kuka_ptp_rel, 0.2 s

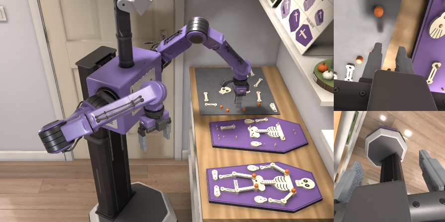R joints 154 73 58 129 76 128 -149, 343 -267 286, 0 0 -100, -38 -93 0, 94. L joints 138 -11 -32 113 58 -49 -11, 437 396 74, 1 0 -100, 54 -84 0, 26. Torso joints 741. Base. Camera 866 -1118 1146, -39 71 -59, 88 48 -1

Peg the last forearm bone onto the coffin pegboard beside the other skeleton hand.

R: PTP_REL {A1 0.05, A2 -0.12, A3 0.11, A4 0.01, A5 0.12, A6 0.05, A7 0.09}
L: PTP_REL {A1 5.67, A2 1.92, A3 -0.94, A4 10.92, A5 -0.80, A6 6.85, A7 -12.45}
